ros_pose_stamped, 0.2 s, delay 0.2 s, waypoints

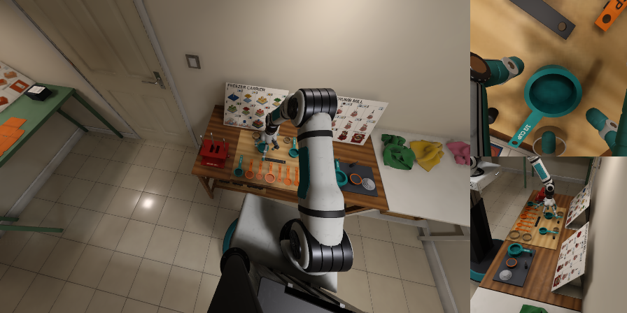R 600 187 74, 0 0 -100, 24 97 0, 91, tips 0 -54 146, 113 -37 129, 32 43 147, -31 43 147, -113 -37 129. Base. Camera 5 209 963, 45 14 -88, 31 -95 0
pose: {position: {x: 0.5997, y: 0.1871, z: 0.0737}, orientation: {x: -0.119, y: -0.993, z: 0.002, w: 0.000}}
gripper: {position: 0.0910}
thumb: {thumb_x: 0.0000, thumb_y: -0.0535, thumb_z: 0.1462}
index: {index_x: 0.1131, index_y: -0.0366, index_z: 0.1288}
middle: {middle_x: 0.0317, middle_y: 0.0434, middle_z: 0.1466}
ring: {ring_x: -0.0313, ring_y: 0.0431, ring_z: 0.1466}
little: {little_x: -0.1126, little_y: -0.0366, little_z: 0.1294}
base: {forward: 0.0000, left: 0.0000, turn_left: 0.000}

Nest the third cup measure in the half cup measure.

pose: {position: {x: 0.6023, y: 0.1985, z: 0.0657}, orientation: {x: -0.120, y: -0.993, z: 0.000, w: -0.001}}
gripper: {position: 0.0911}
thumb: {thumb_x: 0.0000, thumb_y: -0.0533, thumb_z: 0.1462}
index: {index_x: 0.1135, index_y: -0.0366, index_z: 0.1292}
middle: {middle_x: 0.0320, middle_y: 0.0437, middle_z: 0.1466}
ring: {ring_x: -0.0315, ring_y: 0.0428, ring_z: 0.1466}
little: {little_x: -0.1121, little_y: -0.0366, little_z: 0.1298}
base: {forward: -0.0002, left: -0.0001, turn_left: 0.000}
